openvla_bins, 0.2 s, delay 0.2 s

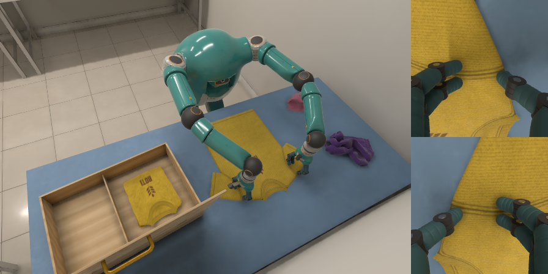R 160 246 1070, -7 58 81, -44 -75 50, 40, tips 0 -29 146, 12 28 147, -12 28 147. L 436 147 1148, -6 58 81, 42 75 -50, 40, tips 0 29 145, 12 -28 146, -12 -28 146. Base. Camera 1030, 5 -57 -82

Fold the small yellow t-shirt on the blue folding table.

128 128 129 128 128 128 81 128 128 128 128 128 128 128 128 128 128 128 129 128 128 128 81 128 128 128 128 128 128 128 128 128 128 128 128
